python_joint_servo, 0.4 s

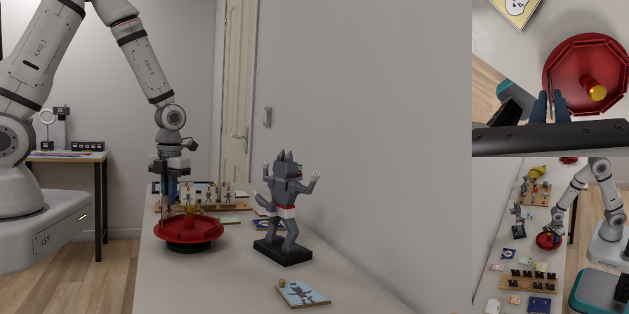R joints -29 18 134 0 28 -31, 378 179 110, 0 0 -100, 87 -50 0, 11. Torso joints 505. Camera 579 -691 351, -3 99 -13, 100 3 5
arm.servo_j([-0.513, 0.315, 2.345, 0.001, 0.480, -0.540])
arm.gripper.move(0.011)
torso.move(0.505)

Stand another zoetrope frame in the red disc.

arm.servo_j([-0.512, 0.305, 2.344, 0.001, 0.490, -0.540])
arm.gripper.move(0.022)
